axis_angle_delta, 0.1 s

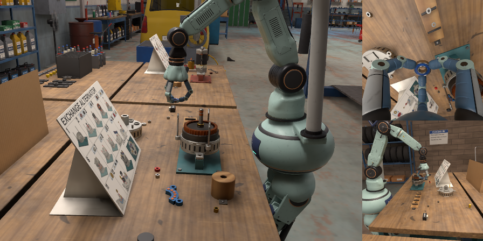R 436 81 155, 1 -1 -100, -60 80 -1, 29, tips 0 -23 132, 19 11 132, -20 11 132. Base. Camera 358 1418 536, 4 -95 -32, -100 -5 3

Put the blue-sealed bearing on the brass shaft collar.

position: -2.4 4.7 1.8; rotation: 0.71 0.71 0.04 0.5; gripper: 1.4; thumb: 0.0 0.8 -0.5; index: -1.1 -0.7 -0.7; middle: 1.2 -0.6 -0.7
